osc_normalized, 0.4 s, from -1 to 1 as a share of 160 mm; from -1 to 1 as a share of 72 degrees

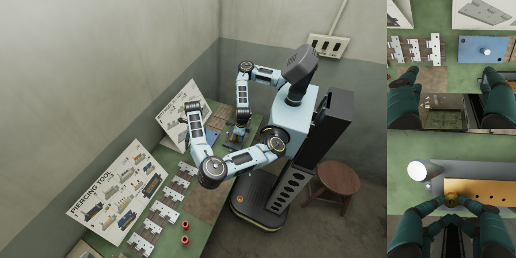R 254 21 70, 0 0 -100, 5 -100 0, 18, tips 19 -17 130, 19 17 131, -19 5 126, -19 -5 126. L 424 237 221, 0 0 -100, 0 -100 0, 112, tips 19 66 131, 19 -66 131, -19 -66 131, -19 66 131. Base. Camera 84 742 1002, 37 -54 -75, -87 -49 -8

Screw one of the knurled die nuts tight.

[0.014, 0.044, -0.002, 0.001, -0.002, -0.326, 0.84, -0.001, -0.198, 0.104, 0.000, 0.275, 0.194, 0.000, 0.192, 0.143, 0.000, -0.192, 0.143, 0.000, 0.000, 0.000, 0.000, 0.000, 0.000, -1.00, 0.000, 0.000, 0.000, 0.000, 0.000, 0.000, 0.000, 0.000, 0.000, 0.000, 0.000, 0.000, 0.000, 0.000, 0.000]
